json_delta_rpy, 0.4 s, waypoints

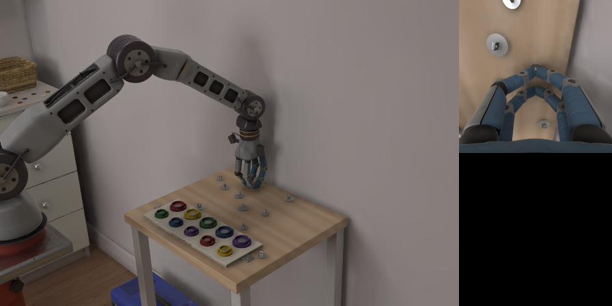R 965 -197 819, 1 0 -100, 100 3 1, 0, tips 18 -6 146, 18 8 146, -18 4 146, -18 -6 145. Base. Camera -123 -1353 1634, 60 69 -41, 74 -67 -5

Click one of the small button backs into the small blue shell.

{"arm": {"position": {"x": -23.1, "y": -2.4, "z": 24.9}, "rotation": {"roll": 0.0, "pitch": 0.0, "yaw": 0.1}, "thumb": {"thumb_x": 0.0, "thumb_y": 26.2, "thumb_z": -17.4}, "index": {"index_x": 0.0, "index_y": -37.6, "index_z": -27.6}, "middle": {"middle_x": 0.0, "middle_y": -35.4, "middle_z": -27.4}, "ring": {"ring_x": 0.0, "ring_y": 35.4, "ring_z": -26.4}}, "base": {"forward": -0.1, "left": 0.0, "turn_left": 0.0}}
